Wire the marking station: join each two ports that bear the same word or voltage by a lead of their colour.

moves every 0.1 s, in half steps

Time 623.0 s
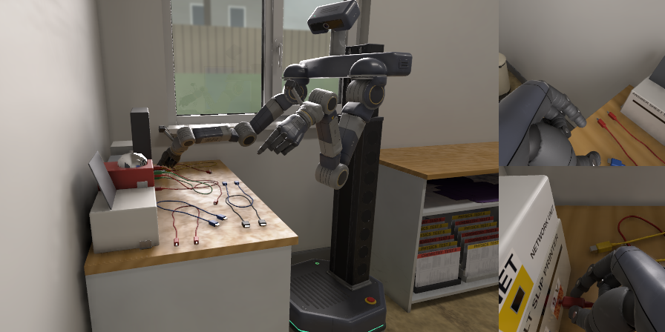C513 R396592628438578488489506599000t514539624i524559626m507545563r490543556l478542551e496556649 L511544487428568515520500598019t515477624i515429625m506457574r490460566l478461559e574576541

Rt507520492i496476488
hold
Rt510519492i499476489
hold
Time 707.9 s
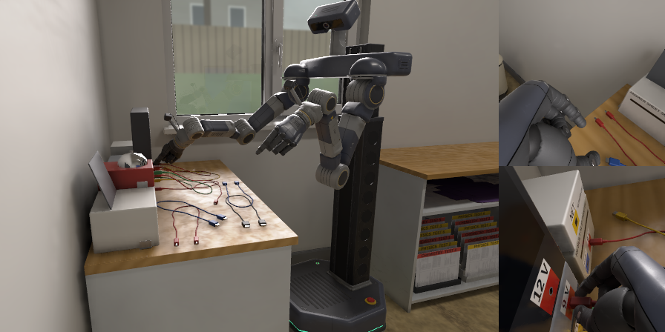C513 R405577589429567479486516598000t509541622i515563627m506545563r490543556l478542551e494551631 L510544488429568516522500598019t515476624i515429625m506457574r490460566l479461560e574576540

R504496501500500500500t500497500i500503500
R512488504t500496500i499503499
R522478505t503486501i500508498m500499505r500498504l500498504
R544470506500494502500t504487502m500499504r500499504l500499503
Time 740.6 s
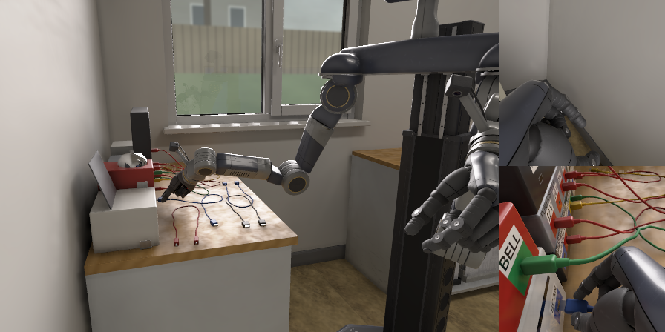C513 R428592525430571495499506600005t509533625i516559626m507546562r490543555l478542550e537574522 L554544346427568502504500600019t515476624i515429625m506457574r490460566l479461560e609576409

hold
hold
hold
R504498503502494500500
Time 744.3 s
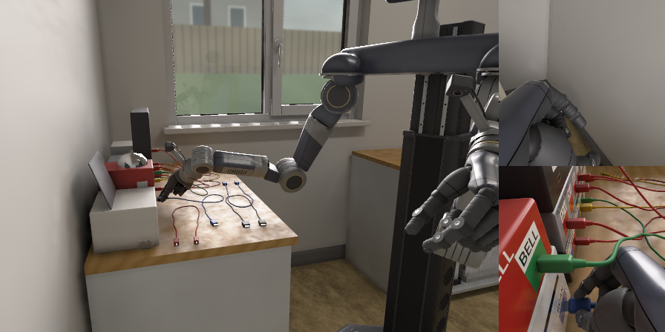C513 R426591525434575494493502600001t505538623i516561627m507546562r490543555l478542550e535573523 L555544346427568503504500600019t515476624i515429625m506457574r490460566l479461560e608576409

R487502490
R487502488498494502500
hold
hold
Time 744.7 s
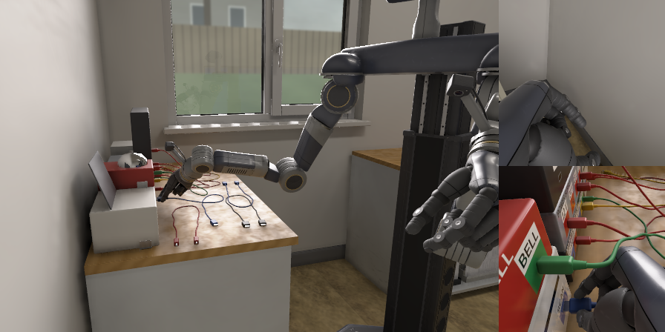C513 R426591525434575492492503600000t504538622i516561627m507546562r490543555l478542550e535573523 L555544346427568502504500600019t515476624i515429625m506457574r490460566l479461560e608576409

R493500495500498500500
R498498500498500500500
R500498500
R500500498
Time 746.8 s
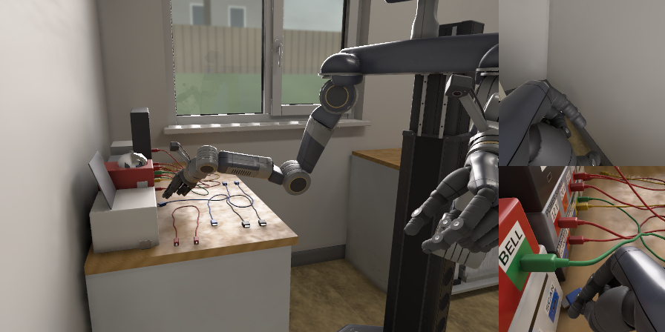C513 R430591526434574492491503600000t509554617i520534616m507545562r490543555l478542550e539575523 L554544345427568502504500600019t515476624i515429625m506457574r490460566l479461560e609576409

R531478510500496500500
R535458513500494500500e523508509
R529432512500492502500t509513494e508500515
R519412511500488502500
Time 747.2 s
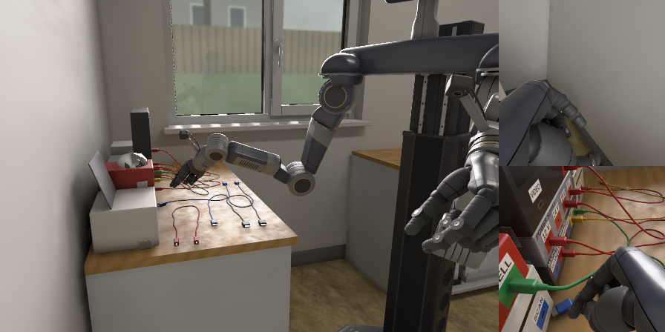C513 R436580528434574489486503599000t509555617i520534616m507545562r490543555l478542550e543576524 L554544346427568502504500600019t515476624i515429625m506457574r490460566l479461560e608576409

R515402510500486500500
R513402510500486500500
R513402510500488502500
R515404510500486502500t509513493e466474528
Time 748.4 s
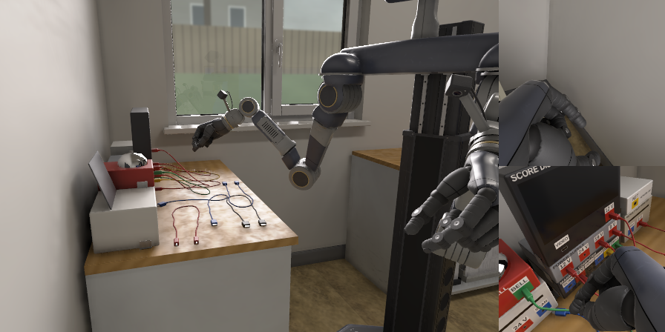C513 R454555541451569447428501569000t508550622i519540619m507546561r490544554l478543549e549575535 L554544346427568502504500600019t515476624i515429625m506457574r490460566l479461560e609576409

R518590513500480502500m500498505r500498504l501498504e541528447
R515596508500484500500t505494502i500508503m500498505r500498504l501498504e534524444
R515596510500486500500m500499505r500499503
R515596510500486502500i501508503
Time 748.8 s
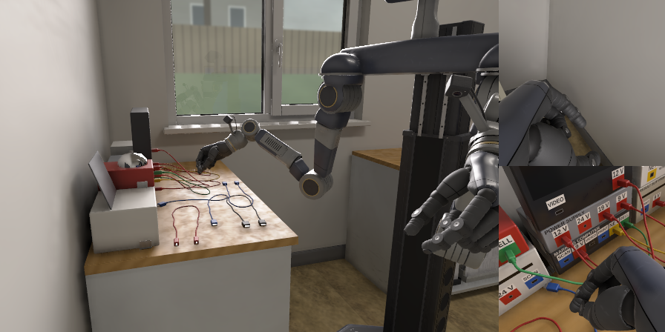C513 R457576543457569441420501560000t508549622i519542619m507544566r490542559l478540554e557580524 L554544345427568503504500600019t515476624i515429625m506457574r490460566l479461560e608576409

R515594510500488502500r500500501l501500501
R511592506500490500500t504494503i501508504
R507578505500494500500t503494502
R504562503
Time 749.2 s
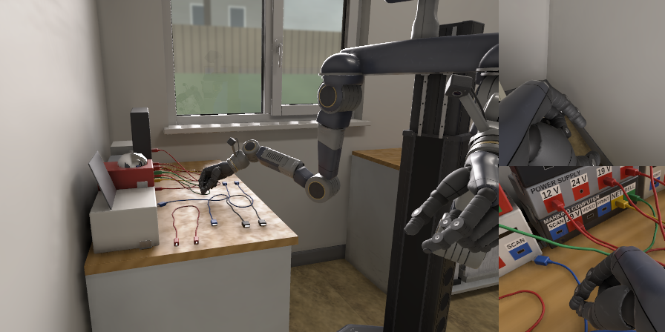C513 R459594544461568438416501554000t509547623i520545621m507544567r490542560l479540554e562581519 L554544346427568502504500600019t515476624i515429625m506457574r490460566l479461560e608576409

R502540500i501505502
R502524498i501505502
Rt504500500i501500501m500499501r500500501l500500501
R502506498t505512494i501489495
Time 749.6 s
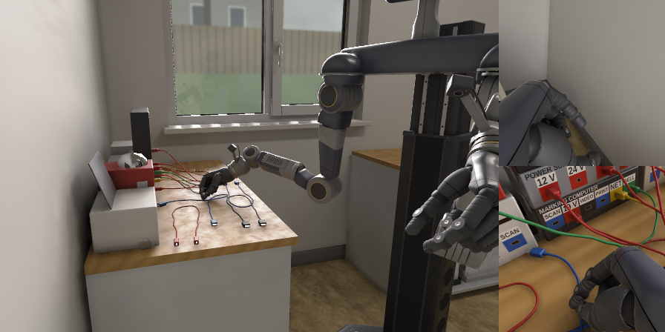C513 R459598544460568439416500554000t510547622i521545621m507544568r490542561l479540555e563582517 L555544345427568502504500600019t515476624i515429625m506457574r490460566l479461560e609576409

Rt506522488i503480489m500500499r500500499l500500499
Rt507522487i504480488m500500497r500501497l500501498
Rt509522488i505482489
Rt508518490i504488492m500500497r500501497l500501498
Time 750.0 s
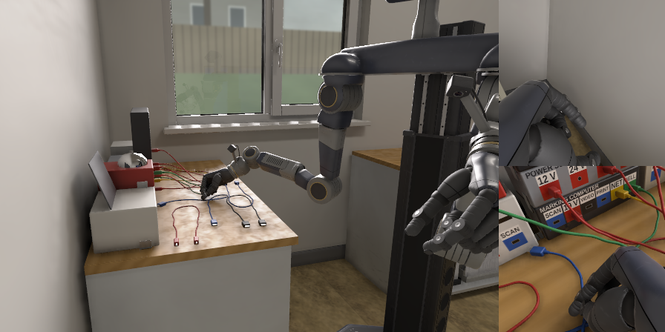C513 R459599544460568438416500554000t509552619i520537618m507544566r490543558l478541553e563582517 L555544345427568503504500600019t515476624i515429625m506457574r490460566l479461560e609576409

Rt508516491i503489493
Rt507506497i501499499m500500501r500499501l501499500
Rt505485503i497520506m500499505r500500503l500500503
Rt506471505i496534507m500499504r500499505l500499504
Rt506467506i496534508m499500507r500499503l500499503
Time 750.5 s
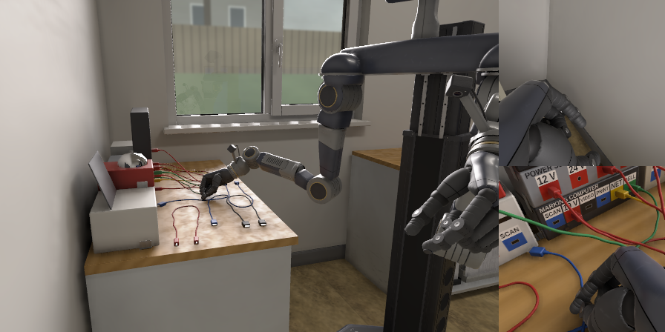C513 R459599544460568439416500554000t509550617i519540617m507543569r490542560l478541555e563582517 L554544345427568503504500600019t515476624i515429625m506457574r490460566l479461560e608576409

Rt508462507i496533508m499500506r500499502l500499502
Rt508467504i498517503m500500502r500500502l500500502
Rt504480500m500500502r500500502
Rt502489499r500500502
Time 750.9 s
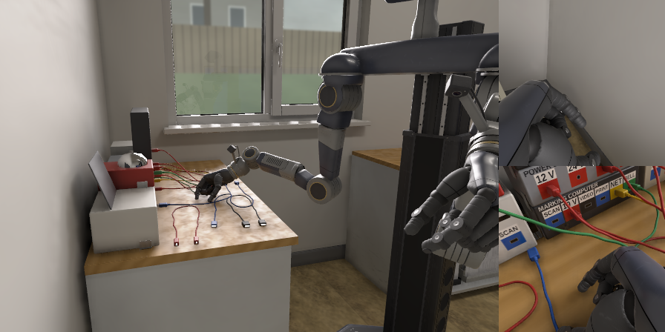C513 R459599544461568439416501554034t519509625i515573626m506543573r490541563l478540557e563582517 L554544346427568502504500600019t515476624i515429625m506457574r490460566l479461560e608576409

Rt497507500r500500502l501500501
Rt496513500
Rr500499501
Rt498509500r500499501l500499501
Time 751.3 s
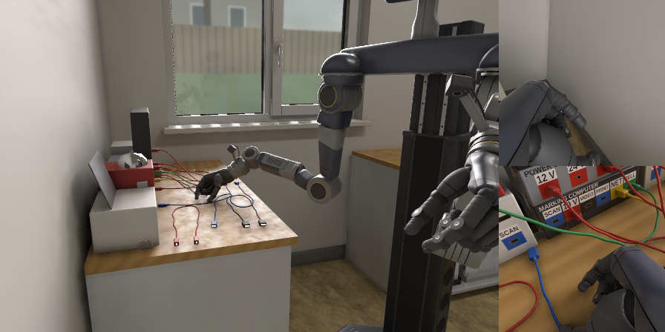C513 R459599544461568438416501554027t516516624i515573626m506543574r490541565l479540558e563582517 L554544345427568502504500600019t515476624i515429625m506457574r490460566l479461560e608576409

Rt498506500
Rt498505500
Rt498504500
R502496502
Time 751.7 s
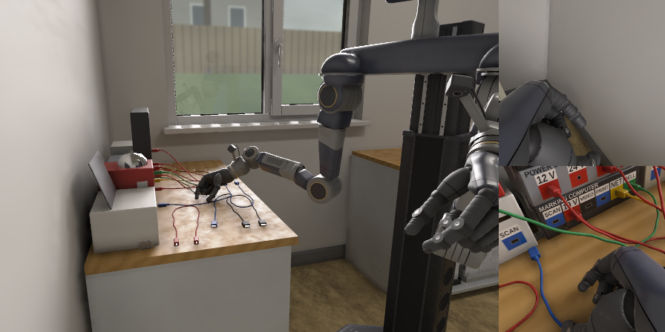C513 R459599544461568438416501554023t516520625i515573626m506543574r490540566l478539559e563582517 L554544345427568502504500600019t515476624i515429625m506457574r490460566l479461560e608576409

R505486507
R508474513
R512462516t500499500
R514458516t501498500
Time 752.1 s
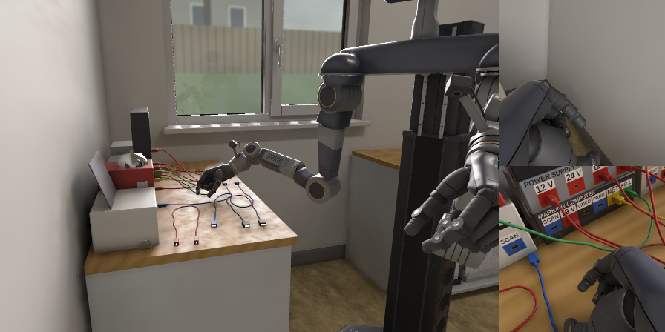C513 R460594546461568439416501555021t514523625i515573626m506543574r490540566l478539559e562581519 L554544346427568502504500600019t515476624i515429625m506457574r490460566l479461560e608576409

R509472511
R503490505
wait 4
R502498498
hold
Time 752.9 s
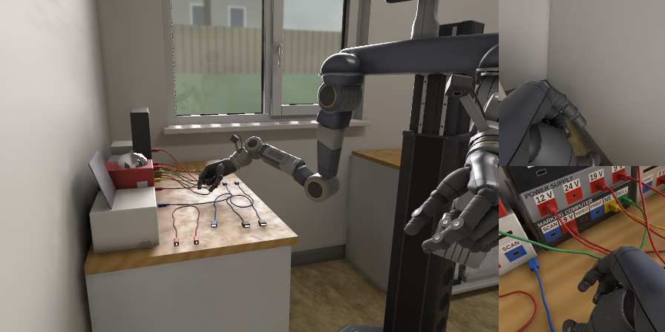C513 R461591547461568439416501554023t515521625i515573626m506543574r490540566l478539559e561581520 L554544346427568502504500600019t515476624i515429625m506457574r490460566l479461560e608576409

hold
hold
R499500494500504500500i500499500
R494498485500510500500
R488498470500520500500
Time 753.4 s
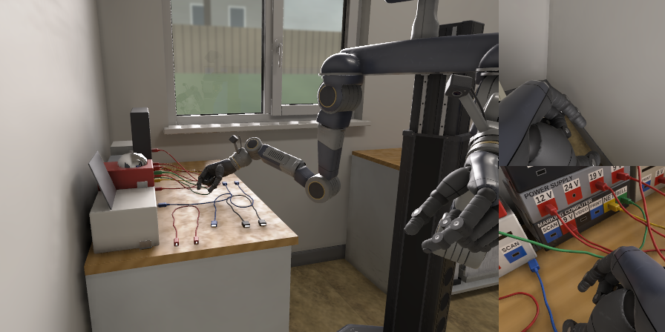C513 R460591546459568440418501557022t515521625i515573626m506543574r490540566l478539559e562581518 L554544346427568502504500600019t515476624i515429625m506457574r490460566l479461560e608576409

R484496457500530500500
R477498446500540500500
R470498439502546500500
R461500442502548502500
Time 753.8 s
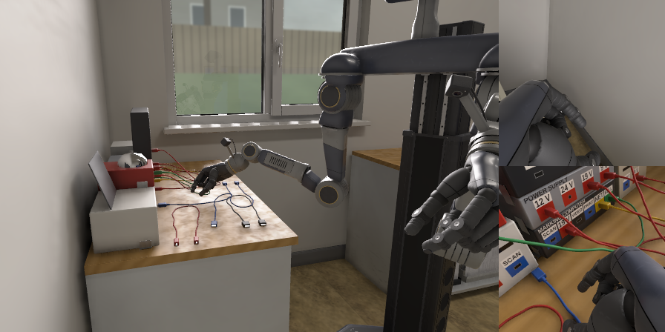C513 R454591535444569454437501578022t515521625i515573626m506543574r490540566l478539559e568582510 L554544345427568502504500600019t515476624i515429625m506457574r490460566l479461560e608576409

R452502451500548502500
R440504464500546500500
R431502474500542502500
R435500491500532502500
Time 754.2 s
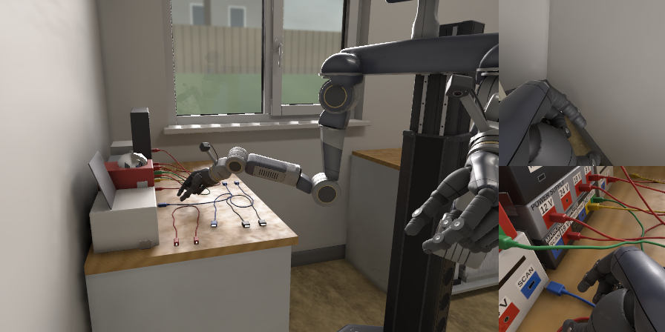C513 R441592527432569475466500594022t515521625i515573626m506543574r490540566l478539559e560582514 L554544345427568502504500600019t515476624i515429625m506457574r490460566l479461560e608576409

R447498505500522502500
R464498509500514500500
R479498505500508500500
R492498503
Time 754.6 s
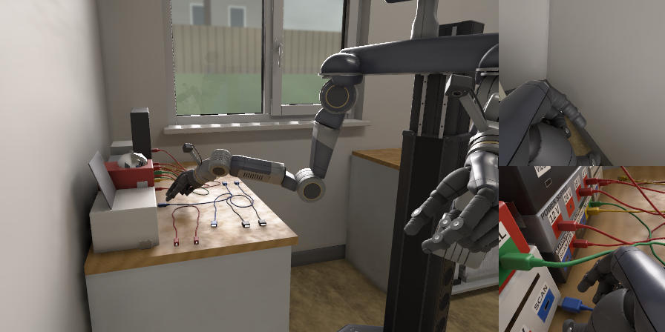C513 R432592528429568483477500597022t515521625i515573626m506543574r490540566l478539559e550580517 L554544346427568502504500600019t515476624i515429625m506457574r490460566l479461560e609576409

hold
hold
hold
hold
R495508505t500506500i500494500
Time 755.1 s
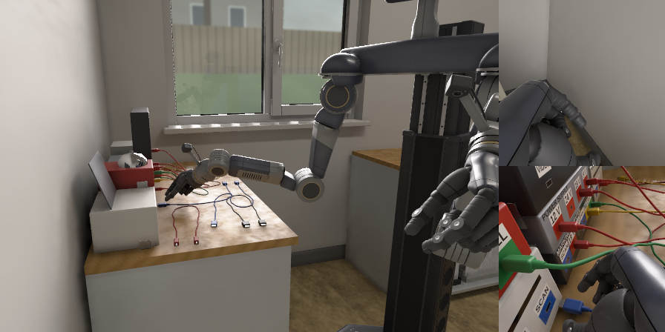C513 R431592528429568483477500597022t515521625i515573626m506543574r490540566l478539559e549579517 L554544345427568502504500600019t515476624i515429625m506457574r490460566l479461560e609576409

R488518511
R486524512i500494500
R488526511t500505500i500494500
R493524505t500505500i500494500
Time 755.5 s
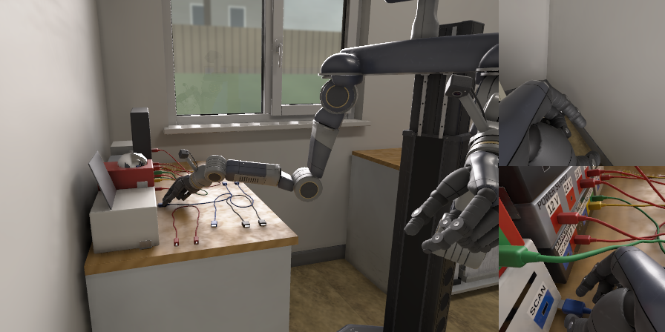C513 R428597530429568483477500597011t515528625i515565626m506543574r490540566l478539559e548579518 L554544345427568502504500600019t515476624i515429625m506457574r490460566l479461560e609576409

R500520502t500505500i500494500
R502510500t500505500i501494500
Rt500505500i501493500
R502502500t500510497i502488496m500500498r500500499
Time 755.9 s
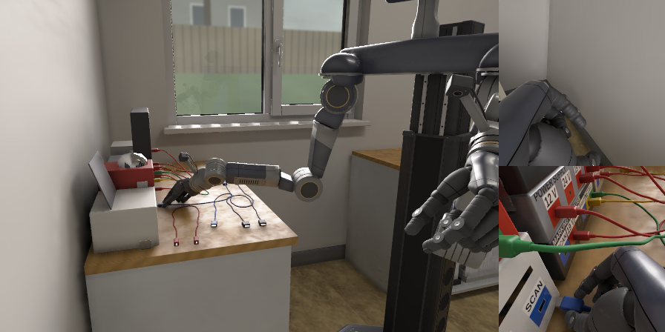C513 R428599530429568483477500597006t516531625i516561627m506543575r490540566l478539559e548579517 L554544345427568502504500600019t515476624i515429625m506457574r490460566l479461560e609576409

Rt501521492i503478491m500500497r500500497l501501498
Rt503532485i506469483m500500497
Rm500500497r500500497l501501497
R502500500t502533485i506469484m500500497r500500497
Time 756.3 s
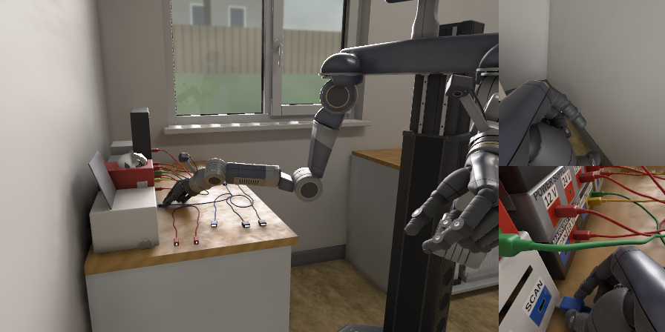C513 R428599530429568483477500597004t516532624i516559625m506544571r490540562l479540556e548579517 L554544345427568503504500600019t515476624i515429625m506457574r490460566l479461560e609576409

R506494501m500500497l500500498
R512486500m500500497r500500497l500500498
R515474492498498500500t502525490i504475489m500500497l500500498
R515466482498494500500t502517495i502483494m500500497r500501497l500501498
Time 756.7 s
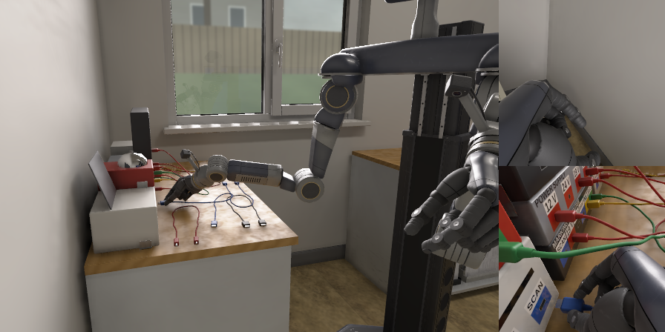C513 R430596529429568482476501597004t514533624i517559626m506544567r490540559l479540554e549579517 L554544346427568502504500600019t515476624i515429625m506457574r490460566l479461560e609576409

R512470484t503515495i502484494m500500497l500501498
R508482487500496500500m500500497r500501498l500501498
R503490494t502517495i503483494m500500497r499501498l500501498
hold
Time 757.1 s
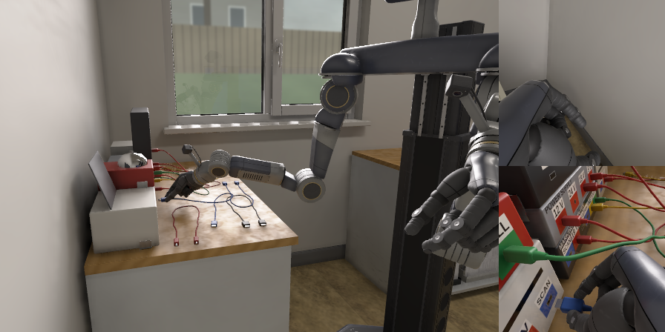C513 R431593527430569480474501596005t515532624i516559626m506544564r490542557l478542551e550580517 L554544345427568502504500600019t515476624i515429625m506457574r490460566l479461560e609576409

hold
Rm500501499r500502499
hold
R502498498498506502500
R500498498498510502500
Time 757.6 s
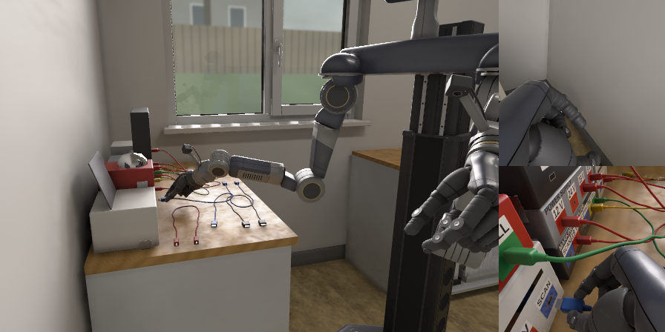C513 R431593527429568481475501597005t514532625i516560626m506545562r490543555l478542551e550580517 L554544346427568502504500600019t515476624i515429625m506457574r490460566l479461560e609576409

R498498498498512500500
R500496498498512500500
hold
hold
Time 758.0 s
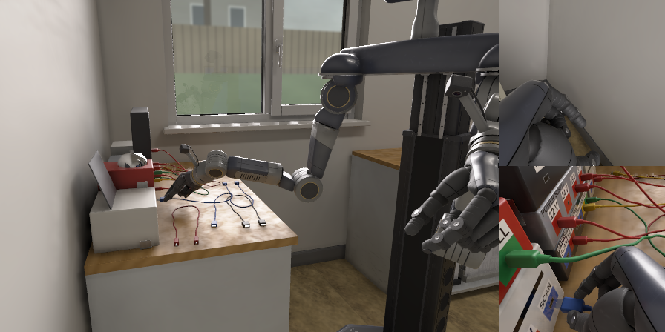C513 R431592526428568485482502598005t514532624i516560626m506545562r490543555l478542551e548579516 L554544345427568502504500600019t515476624i515429625m506457574r490460566l479461560e609576409

hold
R500498500
R498496498500502498500
R496496497
R496498497
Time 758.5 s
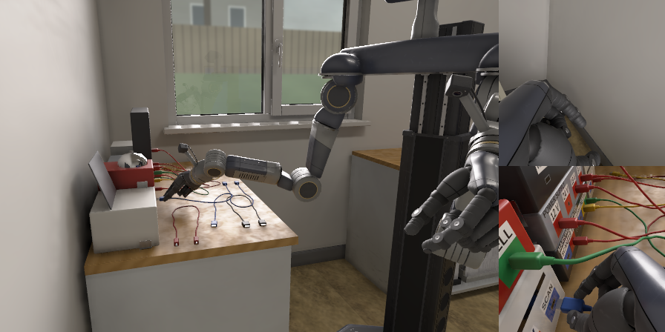C513 R430592526428568486483502599005t514532624i516560626m506545562r490543555l478542551e546579516 L554544345427568502504500600019t515476624i515429625m506457574r490460566l479461560e609576409

R494500497
R492500499
R494500499498502500500
R496498497494504499500
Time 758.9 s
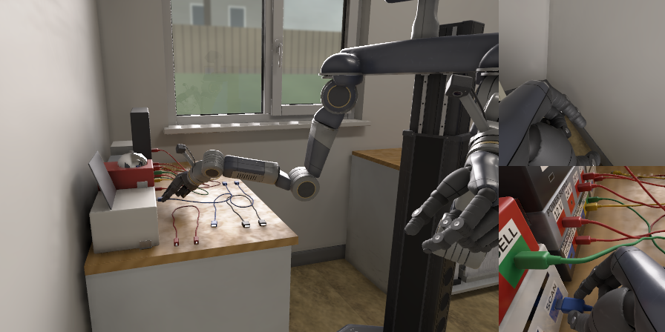C513 R429592526429569486484503599005t513532624i516560626m506545562r490543555l478542551e545578516 L554544346427568502504500600019t515476624i515429625m506457574r490460566l479461560e609576409

R495498495488506498500t503520493i503480492
R493500495484506496500t504523492i504477491
R490500497484504496500t505526490i505474488
R491500495488502498500t506529489i506471487
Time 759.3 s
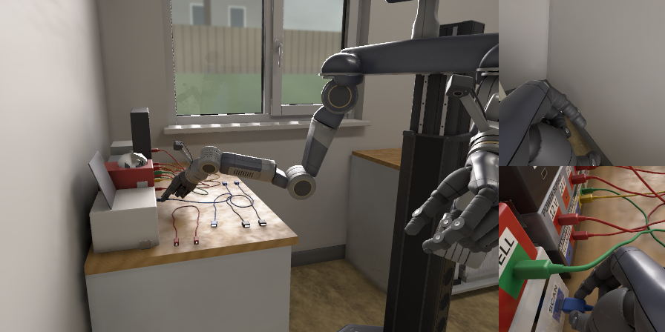C513 R428592525430569483489513599004t512533624i516560626m506545562r490543555l478542551e542577517 L555544346427568503504500600019t515476624i515429625m506457574r490460566l479461560e609576409

Rt507531486i507468484
Rt507532485i506467483
Ri507467483
R495498495t508531486
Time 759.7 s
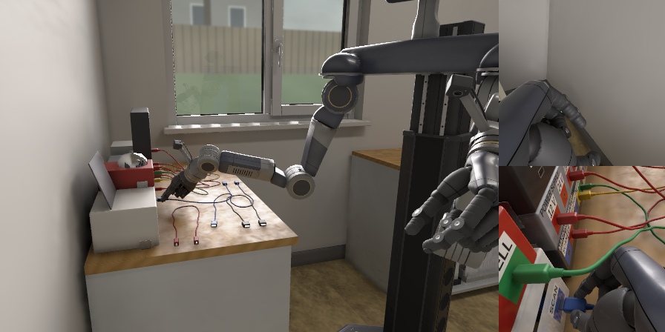C513 R428592525430569482490515598003t511535623i516560626m506545562r490543555l478542551e541577517 L555544346427568503504500600019t515476624i515429625m506457574r490460566l479461560e608576409

hold
hold
R497500495508500503500
R501500496514502504500
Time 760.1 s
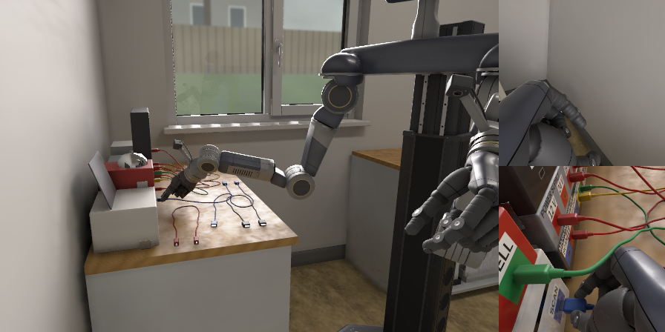C513 R428592526429569484490513599003t511534624i516560626m506545562r490543555l478542551e541577516 L555544346427568502504500600019t515476624i515429625m506457574r490460566l479461560e608576409

R503500496516504504500
R502500498516504502500
R500498498508504501500
R498498498498504500500
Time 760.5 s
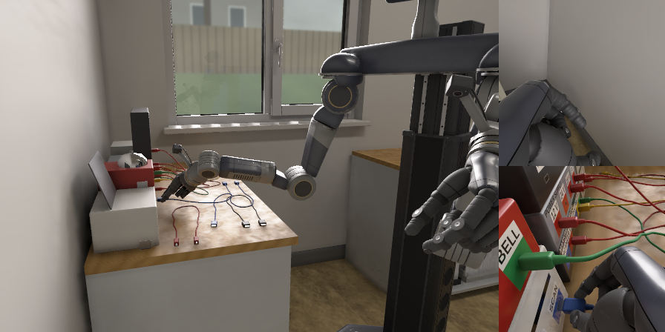C513 R428592525428569492493503600003t511534624i516560626m506545562r490543555l478542551e542577516 L554544345427568502503500600019t515476624i515429625m506457574r490460566l479461560e608576409

R494498497492504499500
R492500497490506499500
R490500497488506500500
R491500495490504501500
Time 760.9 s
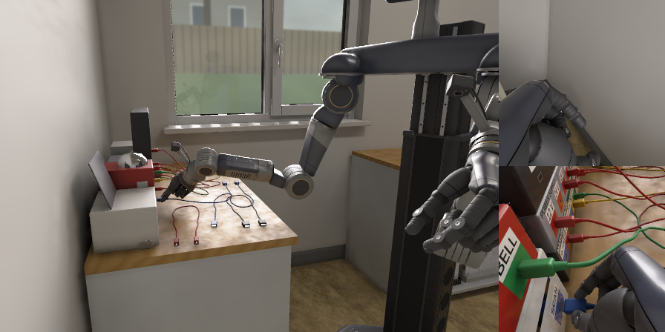C513 R427592525428569491497510599003t509534623i516560626m506545562r490543555l478542551e539576515 L555544346427568503504500600019t515476624i515429625m506457574r490460566l479461560e609576409

R493500495494502499500
hold
hold
R496502497499494510500
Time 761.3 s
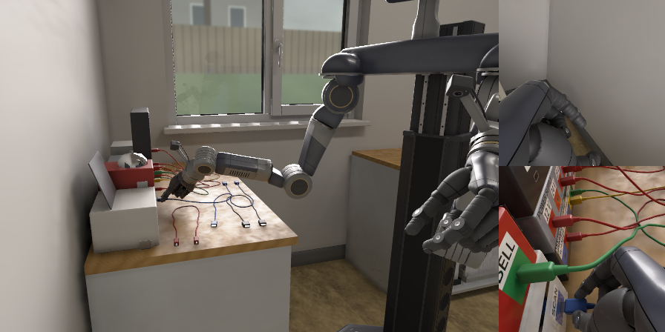C513 R427592525428569491499512599003t509535623i516560626m506545562r490543555l478542551e539576515 L555544345427568503504500600019t515476624i515429625m506457574r490460566l479461560e609576409

R500504500498488518500
R504504501499488520500
R504504501501490520500
R502504498500494518500
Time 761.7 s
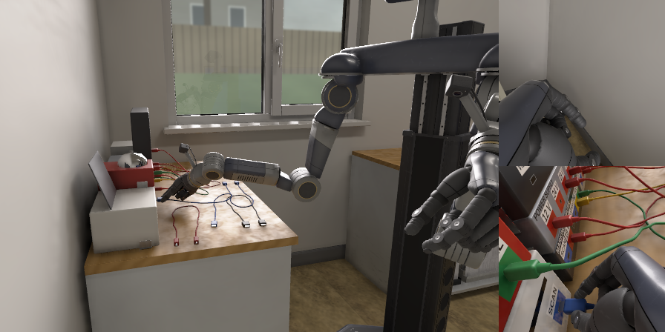C513 R428593526421559485490512599003t510534623i516560626m506545562r490543555l478542551e547579515 L554544345427568502504500600019t515476624i515429625m506457574r490460566l479461560e608576409

R500502498494498517500
R497502495490502515500
R495500495488504511500
R493498493489504507500
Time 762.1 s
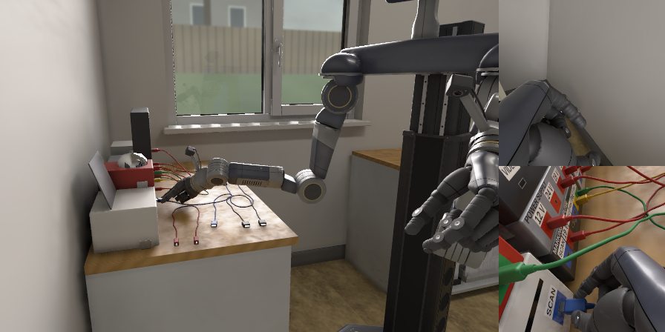C513 R428593526415551483490517598003t509534623i516560626m506545562r490543555l478542551e550580514 L555544346427568502504500600019t515476624i515429625m506457574r490460566l479461560e608576409

R491496493490502503500
R491496493
hold
hold
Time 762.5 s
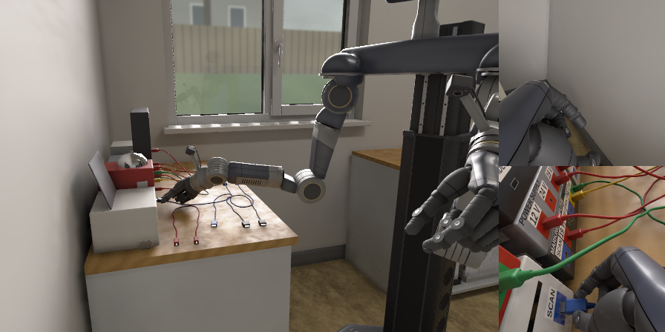C513 R428594526415550482492521597003t508535623i516560626m506545562r490543555l478542551e549580514 L555544346427568503504500600019t515476624i515429625m506457574r490460566l479461560e608576409

R493494493507496495500e488496511
R495494493514494488500
R499494496518492486500
R501492496518490484500
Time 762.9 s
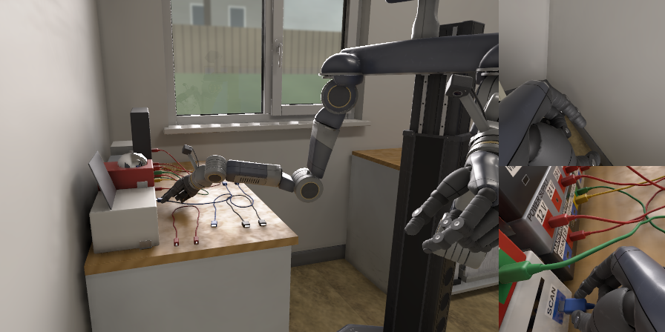C513 R428593526420557484490513599003t510534623i516560626m506545562r490543555l478542551e547579516 L554544346427568502504500600019t515476624i515429625m506457574r490460566l479461560e608576409

R500492498516492484500
R500492498514494488500
R501496496509496493500
hold
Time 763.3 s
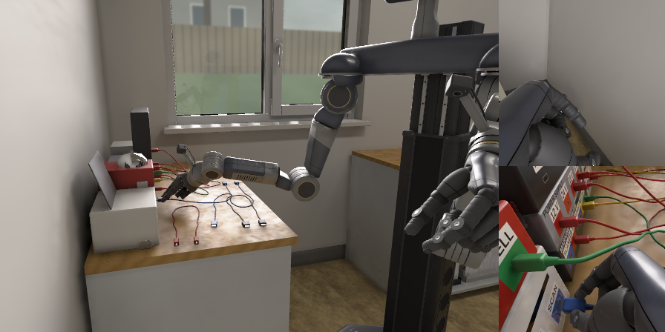C513 R428592525426566487487505599003t511534624i516560626m506545562r490543555l478542551e545578516 L554544345427568502504500600019t515476624i515429625m506457574r490460566l479461560e608576409

R502498498
hold
hold
R500498502492500497500t506528488i506470486
